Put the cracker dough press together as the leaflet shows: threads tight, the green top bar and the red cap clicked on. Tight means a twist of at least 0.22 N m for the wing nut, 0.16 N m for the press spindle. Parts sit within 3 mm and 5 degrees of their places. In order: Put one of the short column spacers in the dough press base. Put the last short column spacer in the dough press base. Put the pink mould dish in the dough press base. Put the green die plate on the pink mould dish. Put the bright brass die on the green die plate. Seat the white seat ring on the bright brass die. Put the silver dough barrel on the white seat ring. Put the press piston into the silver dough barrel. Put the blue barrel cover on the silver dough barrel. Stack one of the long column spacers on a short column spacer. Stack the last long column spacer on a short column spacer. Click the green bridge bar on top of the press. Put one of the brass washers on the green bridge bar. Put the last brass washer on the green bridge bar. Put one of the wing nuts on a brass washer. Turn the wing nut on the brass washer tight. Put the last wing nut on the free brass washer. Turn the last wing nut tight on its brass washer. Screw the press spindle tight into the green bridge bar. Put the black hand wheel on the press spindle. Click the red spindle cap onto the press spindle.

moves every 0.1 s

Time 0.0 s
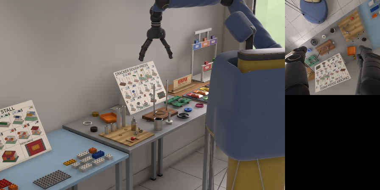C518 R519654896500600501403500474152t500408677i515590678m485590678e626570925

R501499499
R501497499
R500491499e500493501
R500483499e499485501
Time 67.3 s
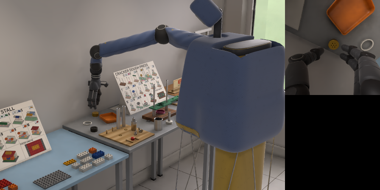C518 R421745943494600502474500404050t500463677i515536678m485535678e532630938

R501523496e494515495
R500521497t500504500i500496500m500496500
R501519498t500505500i500495500m500495500
R501514499t500505500i500495500
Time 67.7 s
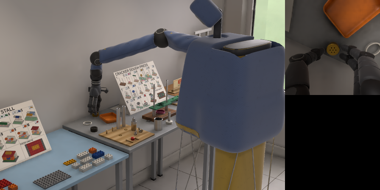C518 R421755942494600502474500404044t500466677i515533678m485532678e531635937

R501508498t500505500i500495500m500495500
R500502498t500505500i500495500m500496500
Rt500502500i500495500m500499500
Rt500500499i500499500m500501500
Rt500505498i500497499m500497499
Rt500510497i500494498m500493498
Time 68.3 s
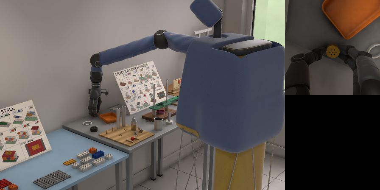C518 R421758942494600502474500404037t500469676i515528678m485530678e531637937

R500498499t500508499i500495499m500494499
Rt500508498i500495498
Rt500509498i500494498m500494499
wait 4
R503487497t500509497i500493498m500493498
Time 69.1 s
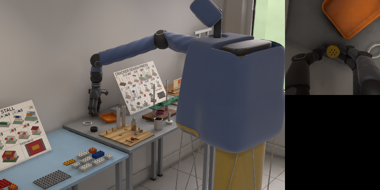C518 R421757942494600502474500404035t500471677i515528678m485529678e531637937

R508476496500499500500
R523470493500496500500t500510497i500492498m500492498
R539470488499492500500t500511497i500491498m500491498
R550473486499491500500e539476531
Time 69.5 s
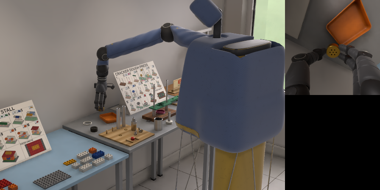C518 R434745939493600502482500402035t500471676i515528678m485529678e541628946

R555476485499490499500e541477529
R556478487499489499500e544480528
R556479491499489499500e545482526
R556482498499489499500e546485524
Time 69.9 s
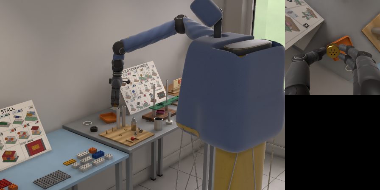C518 R455737934492600501496501400035t500471676i515528678m485529678e562617959

R556485504499489498500e547487522
R557488511499489498500e550488521
R557489517499488499500e553490520
R557490522499488499500e555492518
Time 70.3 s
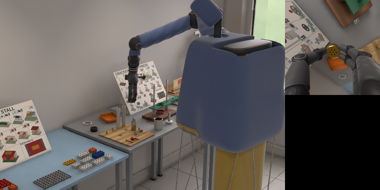C518 R483732941492600500515501401035t500471676i515528678m485529678e585611969

R557492524499488499500e555493515
R556493523499488499500
R555492521499488499500
R556493513500489499500
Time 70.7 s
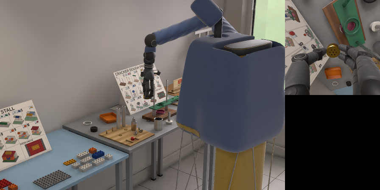C518 R505730950493600498531500405035t500471676i515528678m485529678e611608975

R553494502500490499500e550497505
R541498486500492499500e533498502
R527503474500495499500e516502501
R513508471e500506501
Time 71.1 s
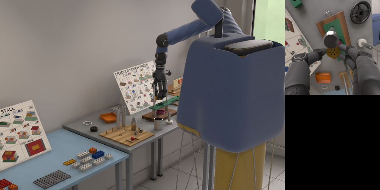C518 R525730944493600498542501409035t500471676i515528678m485529678e627607976

R503508476e493506501
R499504487
hold
hold
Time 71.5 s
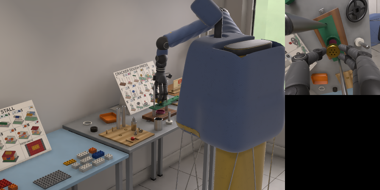C518 R525733940494600497542500409035t500471676i515528678m485529678e625608976

hold
R502499499
R503500500
R504501501499500500500
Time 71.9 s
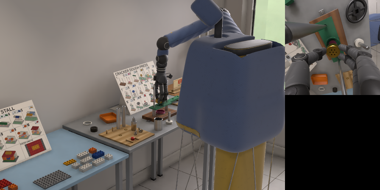C518 R526733940494600497542500409035t500471676i515528678m485529678e626609977

R504501501
R504501501
R503501501
R503501501
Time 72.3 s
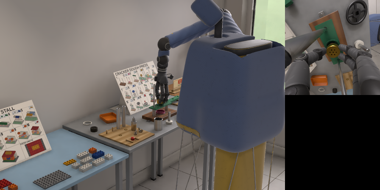C518 R527735941494600496542499409035t500471676i515528678m485529678e628610977

R502501500500501500500
R501501500
R501502499500500500500
R500502499
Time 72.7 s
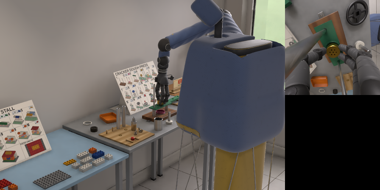C518 R528736942494600496542499409035t500471676i515528678m485529678e628611977

R500502499
R500502499
R500502498
R499501498
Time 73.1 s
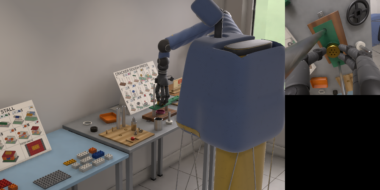C518 R528738942494600496542499409034t500471676i515527678m485528678e628612977

R500498499
hold
R500498499
hold
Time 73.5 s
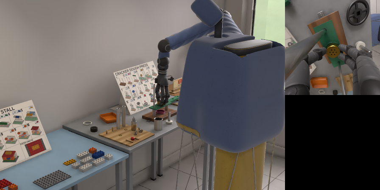C518 R528738942494600496542499409035t500471676i515527678m485529678e628612978

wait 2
R500499499t500510497m500491497
Rt500500502i500501501m500500501
Rt500478507i500524506m500520505
Rt500453505i500543505m500542505
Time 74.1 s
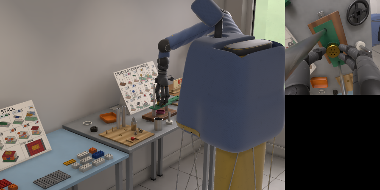C518 R528738942494600496542499409044t500466680i515532680m485533680e628612978

Rt500446498i500555499m500550501
Rt500462494i500538496m500540496
Rt500481495i500524494m500525494
Rt500491498
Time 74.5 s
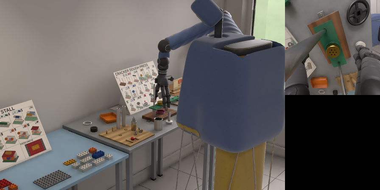C518 R528738942494600496542499409150t500412678i515586680m485585680e628613978

Rt500495499
R500497498t500502499i500497499m500498499
R500492498t500512499i500488500m500489500
R499487499m500489500
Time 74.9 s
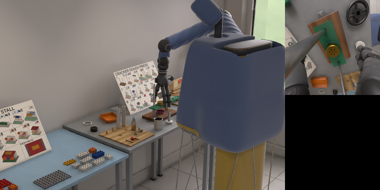C518 R528737942494600496542499409148t500414678i515584679m485585679e628612977

R499482498t500510499i500489499m500489499
R498479496t500507499i500489499m500490499
R494480490500500499500t500507500i500489500m500489500
R489483483t500506500i500488500m500488500
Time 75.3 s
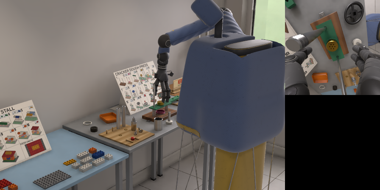C518 R527729940494600496542499409122t500425677i515570678m485570678e628608976

R482487477499501498500t500507500i500487500m500488500e474490496
R475490474t500507500i500488500m500488500
R468493476500502499500t500508500i500488500m500488500
R464497480500502499500t500508500i500488499m500488500
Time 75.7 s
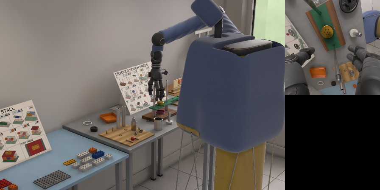C518 R518725931496600496541498409102t500433677i515557678m485558678e614604974

R460501485499502499500t500509500i500488495m500488496e456501492
R460505489499502499500t500509500i500488489m500488491
R460507491500502499500t500510500i500493493
R459508492t500510500i500496493m500495493
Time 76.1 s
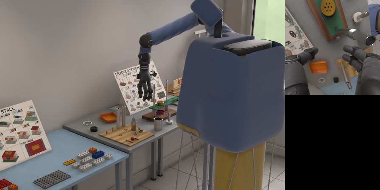C518 R501726925498600494537496407075t500443677i515540670m485542672e594605970

R458508493500501500500t500511493i500497494m500497493
R459508493500502500500t500512488i500498496e461508487
R460509492t500509492i500499498m500499498
R459509492500501500500t500503502i500497499m500497499
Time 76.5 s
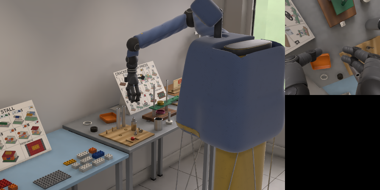C518 R480731922500600494535494407055t500460667i515537664m485537664e576608964

R459509493500502500500t500500501i500500499m500500499
R459509492t500502495m500500499
R460509491501501500500t500503496i500499499m500498499e462510480
R460508490501502500500t500499497i500501500m500501500e462509478
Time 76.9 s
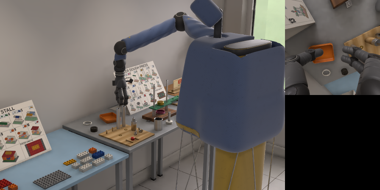C518 R464735919501600493533493406052t500462666i515536663m485536663e559613956

R459509489t500499498i500501501e464512478
R460510490500502501500e464515477
R460509490t500500498
R460509490501502500500t500500499
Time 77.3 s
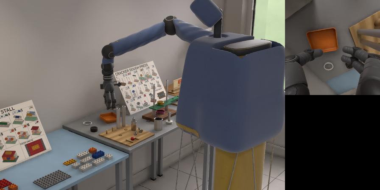C518 R444740915501600493530493405053t500461663i515537664m485537663e543618946

R460510489501502500500
R460509489
R461508489500501500500
R462509490500502500500
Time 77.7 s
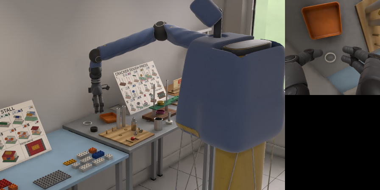C518 R426745910503600492528492404053t500461663i515537664m485537663e527624932

R466508491501502501500
R473506492
R481504494501501501500
R487502497
